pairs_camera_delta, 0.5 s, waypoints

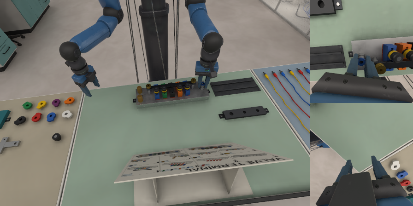R -315 -70 795, 7 59 80, -39 76 -52, 60. L 239 -94 786, 6 65 76, -99 -8 15, 23. Base. Camera 659, -7 -59 -80

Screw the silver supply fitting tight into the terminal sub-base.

R: position x=+0 y=+0 z=+0 rotation rx=+0.0 ry=-0.1 rz=-0.1 | L: position x=-4 y=-3 z=+4 rotation rx=+7.5 ry=+33.7 rz=+40.7 grip=-10 | base forward=+0 left=+0 turn_left=+0.0
